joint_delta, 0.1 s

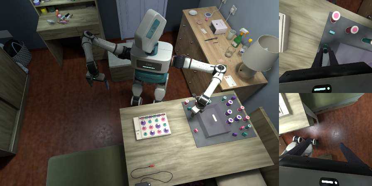R joints -15 124 30 107 -56 90 -149, 381 -355 252, 0 0 -100, 0 -100 0, 128. L joints 125 83 -124 109 -86 89 -105, 382 439 90, 0 0 -100, -77 64 0, 23. Torso joints 304. Base. Camera 1007 124 1375, -49 -12 -86, -22 98 -1

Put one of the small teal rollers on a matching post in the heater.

L519465537496539545528490 B500500500
